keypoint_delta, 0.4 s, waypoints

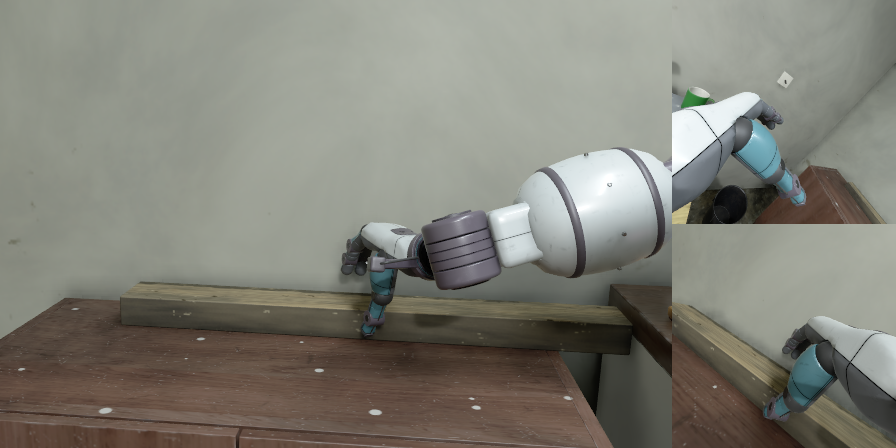R 46 313 1005, -29 83 48, -21 -55 81, 96, tips 24 -3 153, 30 113 155, 6 113 155. L -332 111 126, 4 30 95, 98 16 -9, 119, tips 21 13 152, 30 -130 154, 6 -130 154. Camera 374, 0 20 98, 100 -2 0

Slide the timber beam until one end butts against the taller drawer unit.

R508502510492482543467486480t494514500i500500500m500499500 L501499500
